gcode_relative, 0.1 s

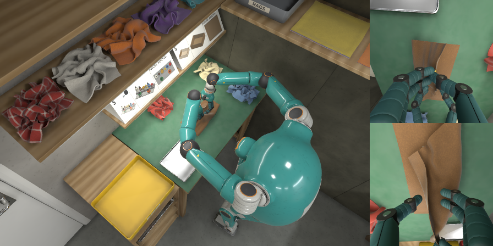R 526 -188 63, 0 28 -96, -100 -1 0, 36, tips 0 -27 145, 12 26 147, -12 26 147. L 512 -94 109, 0 -14 -99, 100 1 0, 0, tips 0 4 142, 12 -2 144, -12 -6 144. Base. Camera 65 607 1422, 31 -41 -86, -78 -62 1

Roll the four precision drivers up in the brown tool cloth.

G4 P0
